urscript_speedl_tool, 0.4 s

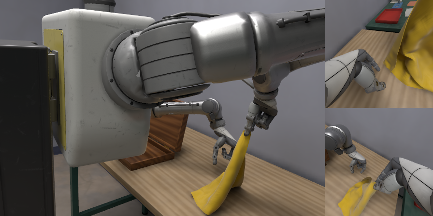R 301 273 796, -28 96 6, 72 17 67, 0, tips 17 42 135, 18 56 136, 7 48 68, -11 47 60. L 272 469 948, -28 90 -34, -96 -22 20, 23, tips 14 -23 134, 16 -78 136, 7 -47 80, -11 -44 71. Base. Camera 534, 2 26 97, 100 -7 0

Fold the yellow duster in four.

speedl(in_tool([0.001, 0.000, 0.000, 0.00, 0.00, 0.00]), a=5) # right
rq_move(255) # right
set_thumb([0.000, 0.000, 0.000]) # right
set_index([0.000, 0.000, 0.000]) # right
set_middle([0.000, 0.000, 0.000]) # right
set_ring([0.000, 0.000, 0.000]) # right
speedl(in_tool([0.017, 0.009, 0.011, 0.38, 0.20, -0.56]), a=5) # left
rq_move(197) # left
set_thumb([0.000, 0.000, 0.000]) # left
set_index([0.000, 0.000, 0.000]) # left
set_middle([0.000, 0.000, 0.000]) # left
set_ring([0.000, 0.000, 0.000]) # left
set_base([0.000, 0.000, 0.000])
